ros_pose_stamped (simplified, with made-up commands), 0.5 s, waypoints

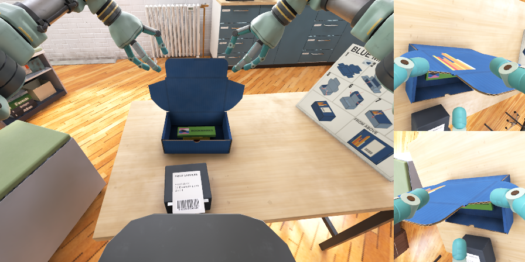R 661 -129 1048, 15 55 -82, -66 -57 -50, 74, tips 0 -45 147, 39 23 146, -39 23 147. L 661 132 1047, 15 -55 -82, 66 -56 50, 73, tips 0 45 147, 39 -23 147, -38 -22 147. Base. Head 0 44. Camera 109 0 1281, 71 0 -70, 0 -100 0
right_pose: {position: {x: 0.6615, y: -0.1289, z: 1.0477}, orientation: {x: -0.884, y: 0.360, z: 0.035, w: 0.295}}
right_gripper: {position: 0.0737}
right_thumb: {thumb_x: 0.0000, thumb_y: -0.0445, thumb_z: 0.1466}
right_index: {index_x: 0.0391, index_y: 0.0226, index_z: 0.1463}
right_middle: {middle_x: -0.0388, middle_y: 0.0226, middle_z: 0.1467}
left_pose: {position: {x: 0.6614, y: 0.1323, z: 1.0473}, orientation: {x: 0.883, y: 0.363, z: -0.035, w: 0.295}}
left_gripper: {position: 0.0731}
left_thumb: {thumb_x: 0.0000, thumb_y: 0.0448, thumb_z: 0.1468}
left_index: {index_x: 0.0385, index_y: -0.0226, index_z: 0.1468}
left_middle: {middle_x: -0.0383, middle_y: -0.0221, middle_z: 0.1466}
base: {forward: 0.0000, left: 0.0000, turn_left: 0.000}
head: {pan: 0.001, tilt: 0.773}

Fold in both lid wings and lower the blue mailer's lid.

right_pose: {position: {x: 0.6634, y: -0.1133, z: 1.0013}, orientation: {x: -0.880, y: 0.378, z: 0.029, w: 0.286}}
right_gripper: {position: 0.0742}
right_thumb: {thumb_x: 0.0000, thumb_y: -0.0448, thumb_z: 0.1466}
right_index: {index_x: 0.0394, index_y: 0.0229, index_z: 0.1463}
right_middle: {middle_x: -0.0391, middle_y: 0.0229, middle_z: 0.1468}
left_pose: {position: {x: 0.6624, y: 0.1189, z: 1.0007}, orientation: {x: 0.879, y: 0.381, z: -0.030, w: 0.285}}
left_gripper: {position: 0.0740}
left_thumb: {thumb_x: 0.0000, thumb_y: 0.0451, thumb_z: 0.1468}
left_index: {index_x: 0.0388, index_y: -0.0228, index_z: 0.1468}
left_middle: {middle_x: -0.0388, middle_y: -0.0227, middle_z: 0.1473}
base: {forward: 0.0000, left: 0.0001, turn_left: 0.000}
head: {pan: -0.001, tilt: 0.772}
